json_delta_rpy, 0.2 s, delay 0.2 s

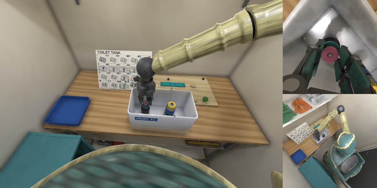R 517 101 178, 0 -1 -100, 63 -77 0, 32. Base. Camera 125 20 702, 63 17 -75, 26 -97 0

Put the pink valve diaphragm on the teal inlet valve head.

{"arm": {"position": {"x": -0.1, "y": 0.7, "z": -7.4}, "grip": 0.20}}
